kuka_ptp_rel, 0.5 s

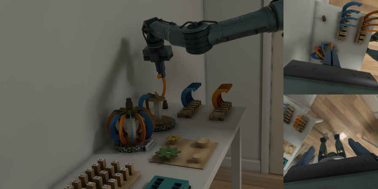R joints 113 29 -81 111 -64 100 -94, 345 -72 406, 0 0 -100, 0 -100 0, 110. L joints 63 63 -55 72 87 -86 -49, 523 446 203, 14 -22 -97, -81 -58 1, 2. Torso joints 466. Base. Camera -688 1134 518, 87 -42 -27, -46 -89 -8

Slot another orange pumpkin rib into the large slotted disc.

L: PTP_REL {A1 -6.89, A2 -0.83, A3 -0.53, A4 -2.58, A5 -0.28, A6 7.48, A7 -3.34}
L: GRIP(0.2)
